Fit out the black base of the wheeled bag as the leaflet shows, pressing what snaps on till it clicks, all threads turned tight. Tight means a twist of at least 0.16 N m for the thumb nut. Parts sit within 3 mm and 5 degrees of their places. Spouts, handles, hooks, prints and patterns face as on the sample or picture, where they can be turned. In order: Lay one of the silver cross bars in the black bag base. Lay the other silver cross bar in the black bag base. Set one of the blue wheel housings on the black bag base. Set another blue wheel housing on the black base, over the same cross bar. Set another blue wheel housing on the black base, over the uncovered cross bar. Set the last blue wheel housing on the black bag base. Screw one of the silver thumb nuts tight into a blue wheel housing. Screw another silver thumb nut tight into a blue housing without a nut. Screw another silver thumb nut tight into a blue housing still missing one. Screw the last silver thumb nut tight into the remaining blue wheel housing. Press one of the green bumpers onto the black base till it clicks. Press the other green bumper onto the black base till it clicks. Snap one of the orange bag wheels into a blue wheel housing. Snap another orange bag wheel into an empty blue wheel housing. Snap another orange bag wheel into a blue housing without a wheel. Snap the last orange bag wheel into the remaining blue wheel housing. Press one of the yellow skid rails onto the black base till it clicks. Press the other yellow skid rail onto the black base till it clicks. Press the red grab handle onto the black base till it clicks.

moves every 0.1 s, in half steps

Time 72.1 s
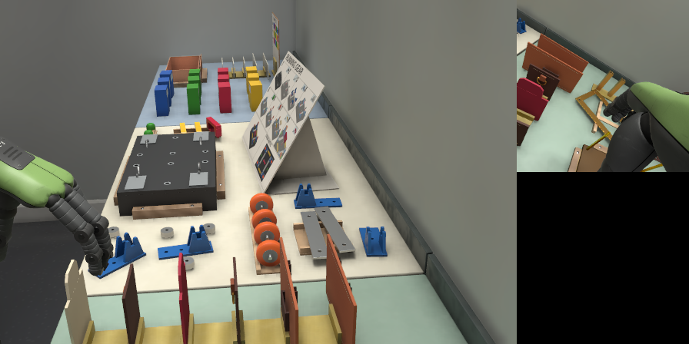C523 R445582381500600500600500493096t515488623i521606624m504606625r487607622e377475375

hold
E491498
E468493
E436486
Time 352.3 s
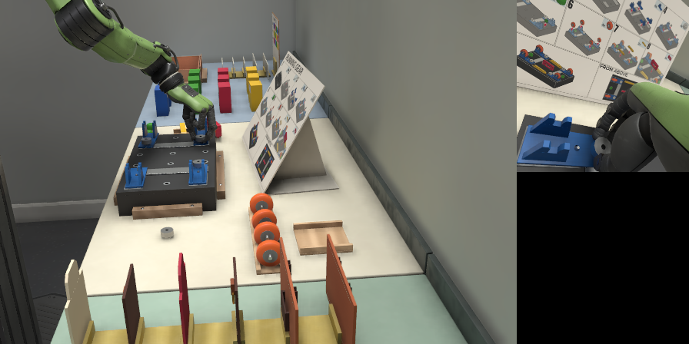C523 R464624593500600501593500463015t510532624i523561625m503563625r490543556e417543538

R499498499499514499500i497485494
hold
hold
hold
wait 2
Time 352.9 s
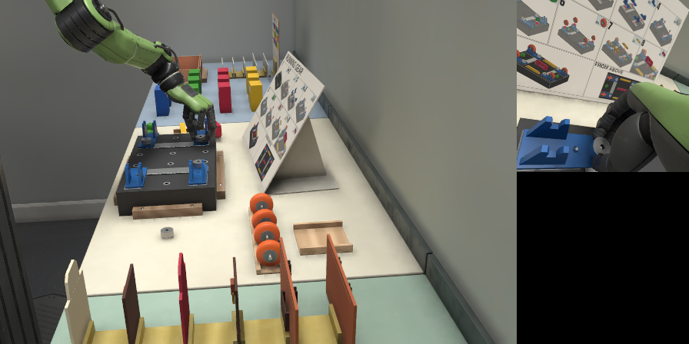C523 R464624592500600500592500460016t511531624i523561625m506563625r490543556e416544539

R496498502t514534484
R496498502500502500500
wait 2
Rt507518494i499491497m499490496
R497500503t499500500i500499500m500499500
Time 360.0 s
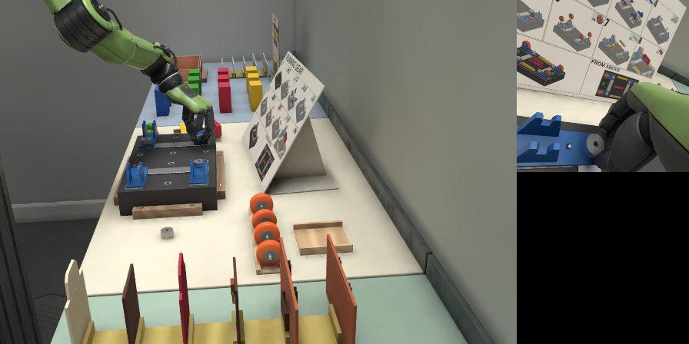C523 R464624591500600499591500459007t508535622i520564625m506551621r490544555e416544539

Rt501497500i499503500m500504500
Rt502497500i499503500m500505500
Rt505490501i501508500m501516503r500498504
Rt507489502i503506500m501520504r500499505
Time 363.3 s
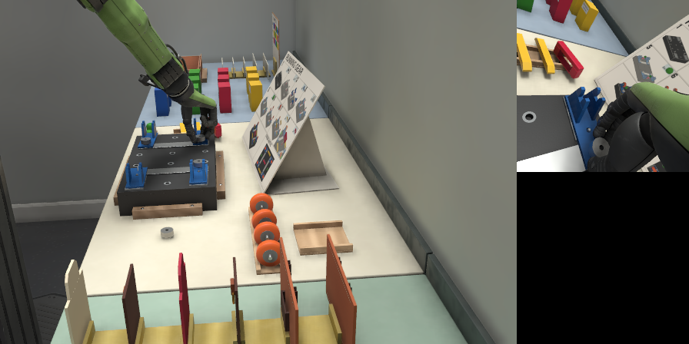C523 R463624593501600501565498576022t515527625i524564626m507564626r490540566e427523527

Ri500494500m500494500
Rt500502499i500498499m500498499
Rt501516496i499493497m499493496r500500499
Rt503529490i498487494m499488493r500500497
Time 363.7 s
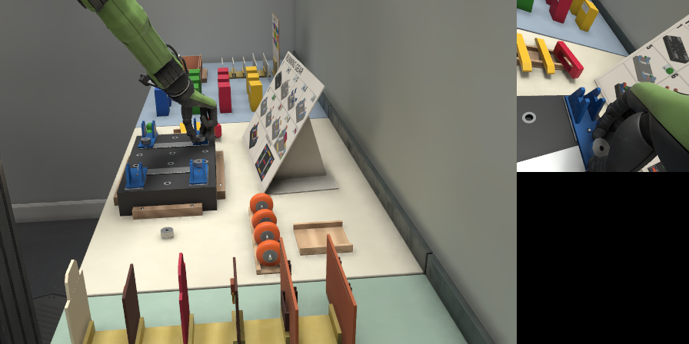C523 R464624593501600501565499576018t515528624i524560625m506562625r490540565e427523527

Rt503532488i497485494m499485493
R500500500500502500500t502525492i498488496m499487495r500500497
R500500500499514501500t502524492m499487494r500500497
R500498500499528504500i498489496
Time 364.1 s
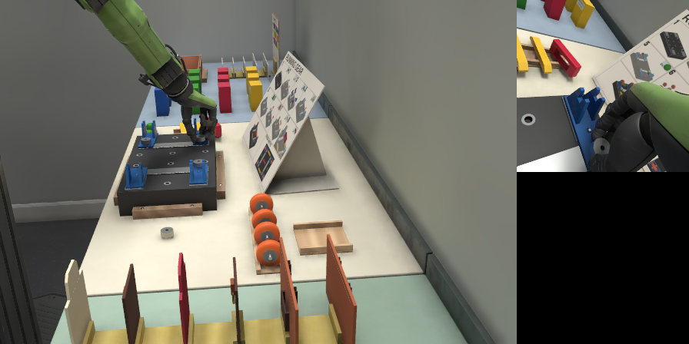C523 R463624593500600500570500571017t514529624i525559625m506562625r490540561e427524527

R501500501497548506500r500500497
R501500501496562504500
R500498500497568503500t506528489i497489495m500485493r500501497
R500498500499570501500t509531488i497487495m500483492
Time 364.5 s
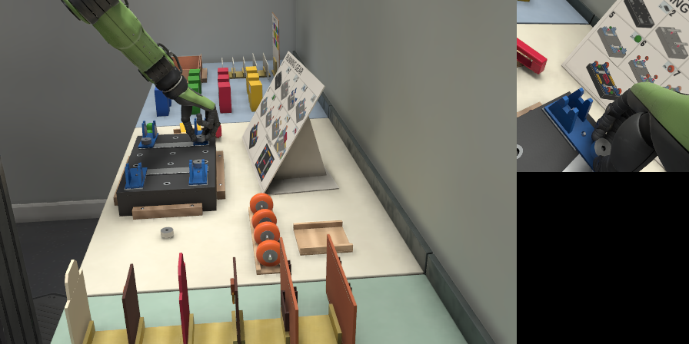C523 R464624593497600500594503534016t509530623i524558624m506563625r490541558e424529528

R500498497500572500500t511534485i497486494m499481490
R500498497499572499500t513534486r500501499
R498500496499570499500t516533486i497488495m499480490
R497498497497568497500t518533486i496487495r500501499
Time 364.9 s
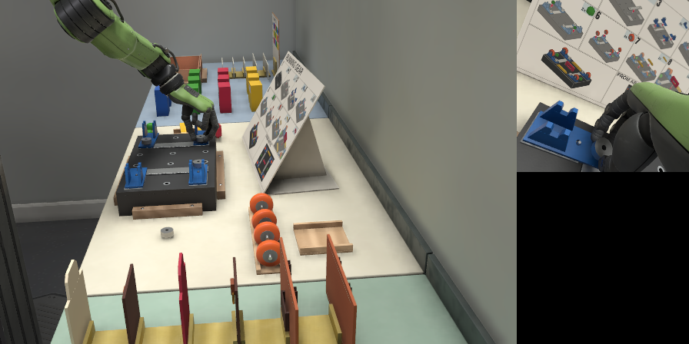C523 R464624593499600501599502483012t504532622i525557624m503563625r490542556e419538534

R497498497497558497500
R497500497499542499500t521532486i496486494r500501499
R496500493499524499500
R496500493t517532485i496488494m503477489
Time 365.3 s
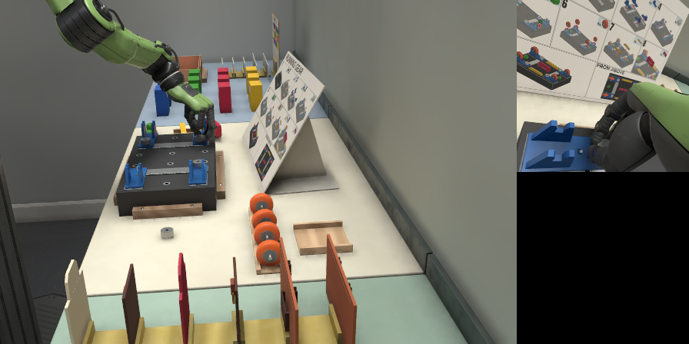C523 R464624594500600501591500459000t525546619i523552623m503563625r490543555e416544540

Rt501526488i497488495m503474487
Rt494515493i497488495m500481492
Rt496514493
Rt494505498i498494497m500489495r500499502
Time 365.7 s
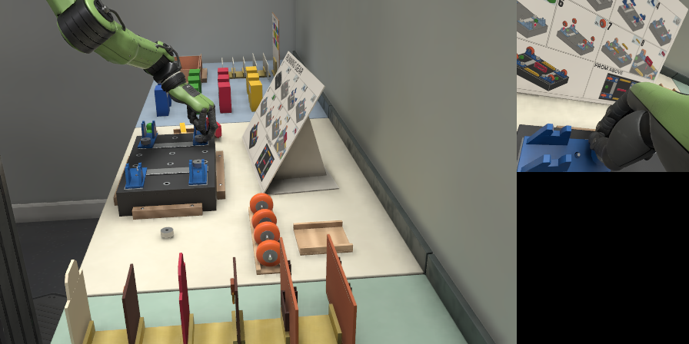C523 R465624593500600501591500458000t527550618i523554624m507560625r490543555e416545540

Rt491487504i501506500m500501498r500499505
Rt489475507i501515502m500509500r500498509
Rt488471507i501516502m500510500r500498508
Rt486467507i500510501m500508501r500499505
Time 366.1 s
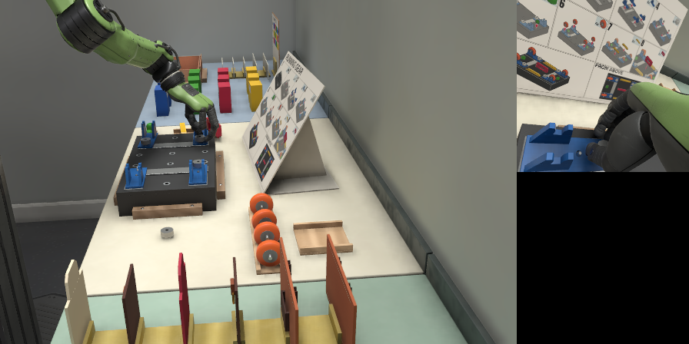C523 R464624594500600501591500458014t524538621i523568625m507568625r490540564e416545540

Rt485473503i500503500m500503500
Rt496493500
Rt501504500m500499500
Rt503508500
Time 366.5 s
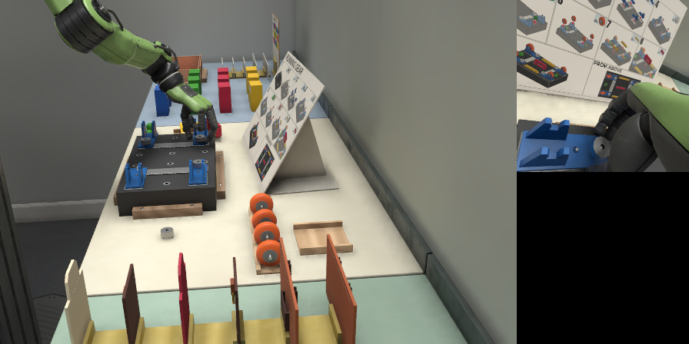C523 R464624592500600500591500458038t512518624i523571625m507571625r490540566e416545540

hold
Rt502503500
Rt501501500
hold
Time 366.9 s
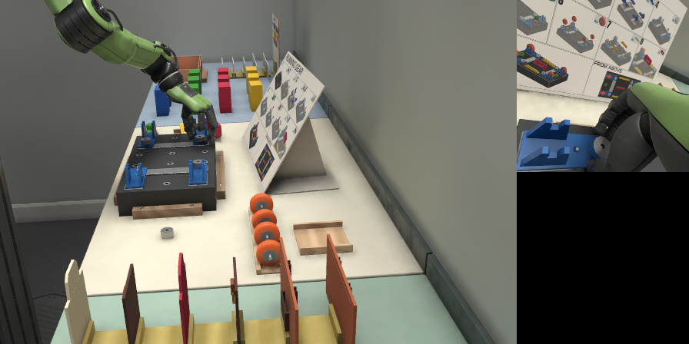C523 R463624593500600500591500458032t515523624i523571625m507570625r490540566e416545540

R500500500500498500500
R500500500500486500500
R500498500500470503500
R499498499500452503500
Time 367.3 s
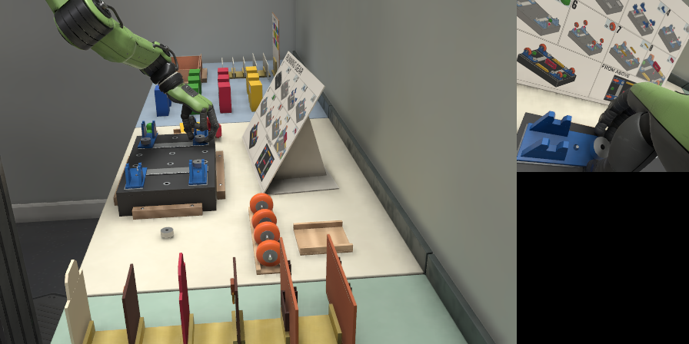C523 R464624593499600500596501473032t515523624i523571625m507570625r490540566e417543537

R499498499500438503500
R497500500500430503500
R497500500501430501500
R499498501501430501500
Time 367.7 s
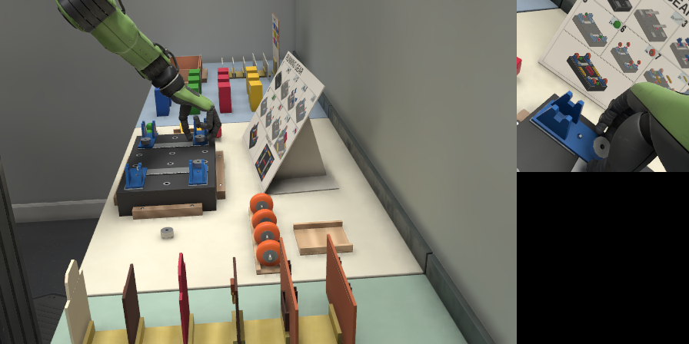C523 R463624592497600499597503523032t515523624i523571625m507570625r490540566e421533530

R499498501500430500500
R499500501501432499500
R499500501503434497500
R500500500504444496500
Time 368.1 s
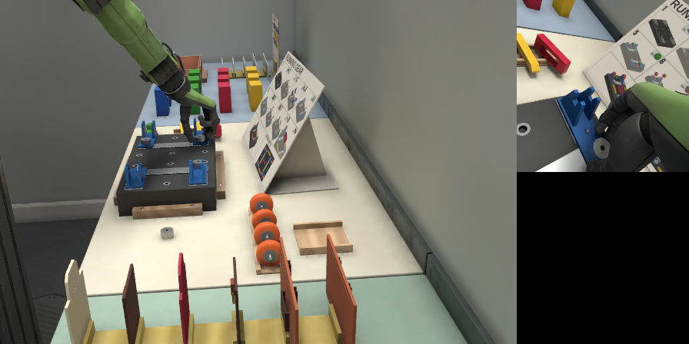C523 R463624592500600499574501567032t515523624i523571625m507570625r490540566e426524527

R500500500506460497500
R499500501504480498500
hold
R497500500500500500500
hold
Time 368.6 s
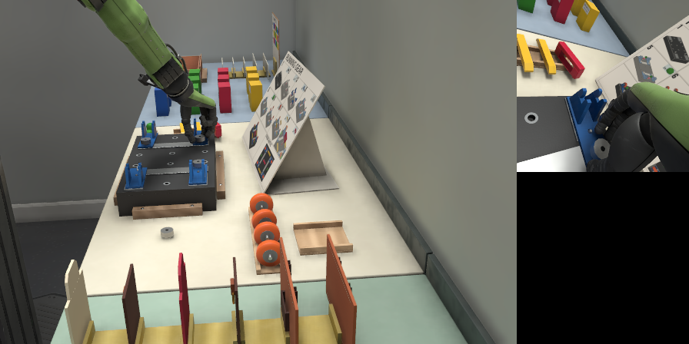C523 R463624593501600501565499576032t515523624i523571625m507570625r490540566e427523527

R500500500
hold
R501500499t500505500i500495500m500495500
R503500497
Rt500505500i500495500m500495500
R501500499t500505500i500495500m500495500
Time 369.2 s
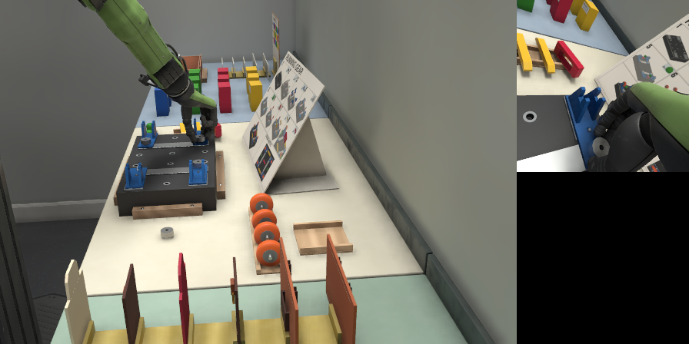C523 R463624592501600501565499576023t515527625i523566625m507565625r490540566e428522527

Rt500499500i500495500m500495500
Rt500499500i500495500m499500500
Rt500509498i500496499m499496499
Rt502527491i498490496m499489495r500500498
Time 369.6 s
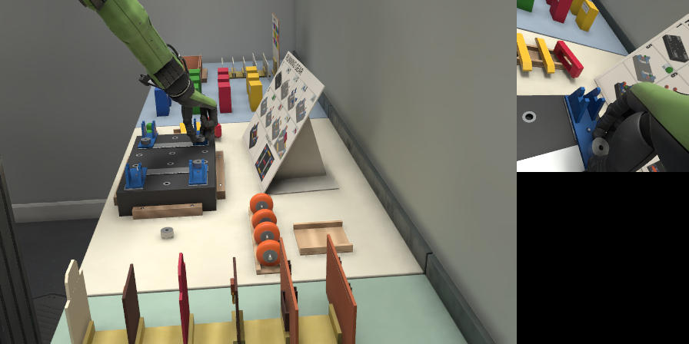C523 R464624592501600501565499576020t515527625i524562626m506563625r490540566e428522527

Rt503533487i498487494m500486493r500500497
Ri498486495r500500497
R500500503500506500500m499485494r500500497
R500498503499520501500r500500497
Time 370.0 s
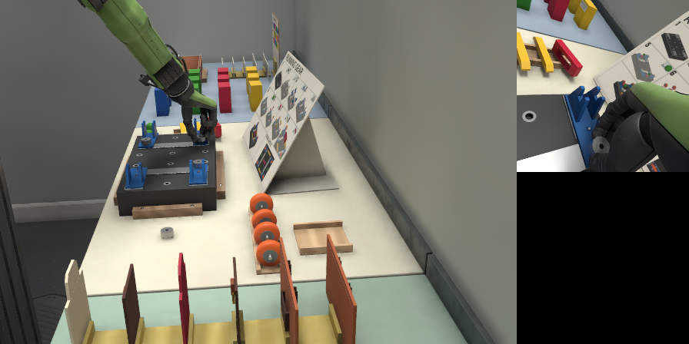C523 R464624592500600501567499574016t514530624i525561625m506562625r490540562e427523527

R500498503497538503500t504532486i497485494m499484493r500500497
R501500501496556504500t506534485i496484493m500483491r500501497
R501500501497568503500t508537482i496483493m500480490r500501497
R500498500499570501500t511541479i496482492m500479489
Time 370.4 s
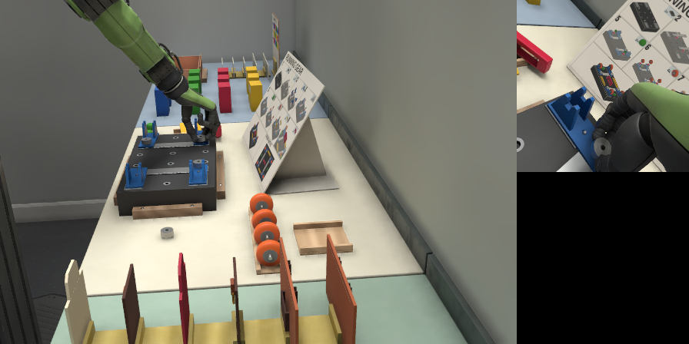C523 R464624593498600499592502540016t507531623i524559624m507563625r490541558e424527528

R500498500500570500500t515541479m499478489r500501498
R499498501500570500500t517541479
R497498500499570499500t519541479m493478489r500501499
R499500499497570497500t520541479i497483493m494477488
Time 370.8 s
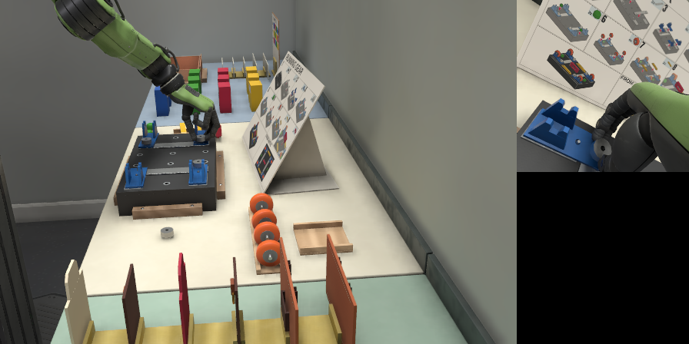C523 R464624593498600501599502490013t503532622i524558624m512563625r490543556e419537533

R497500497497564497500t523541478m493476487
R497498497498550496500t526541479
R497498500500532497500t526539479i494482492m501481490
Rt524537479i493477489
